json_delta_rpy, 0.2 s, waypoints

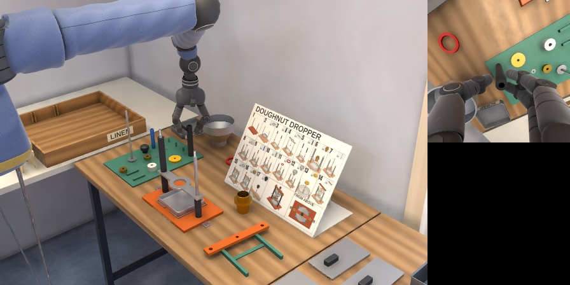R 844 37 122, -4 3 -100, -81 59 5, 24, tips 0 -24 175, 15 23 177, -15 22 177. Base. Camera -269 -1366 1036, 58 66 -48, 74 -67 -3

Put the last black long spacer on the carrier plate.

{"arm": {"position": {"x": -0.9, "y": -0.1, "z": -10.4}, "rotation": {"roll": 0.1, "pitch": -0.2, "yaw": 0.0}, "thumb": {"thumb_x": 0.0, "thumb_y": -3.0, "thumb_z": 1.0}, "index": {"index_x": 0.0, "index_y": 2.0, "index_z": 1.0}, "middle": {"middle_x": 0.0, "middle_y": 3.0, "middle_z": 1.0}}, "base": {"forward": -0.1, "left": 0.0, "turn_left": 0.0}}
